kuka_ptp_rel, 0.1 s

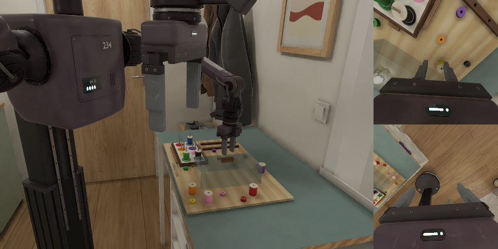R joints -31 146 51 99 -84 45 141, 466 -212 451, 0 0 -100, 0 -100 0, 110. L joints 85 81 -111 96 -64 -3 80, 389 461 79, 0 0 -100, 42 91 0, 40. Torso joints 834. Base. Camera 623 -545 559, -37 87 -34, 92 40 1

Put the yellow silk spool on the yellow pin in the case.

R: PTP_REL {A1 0.04, A2 -0.02, A3 0.03, A4 0.07, A5 -0.01, A6 0.00, A7 0.05}
L: PTP_REL {A1 -0.60, A2 -1.25, A3 0.67, A4 -1.78, A5 -0.04, A6 0.64, A7 -0.34}
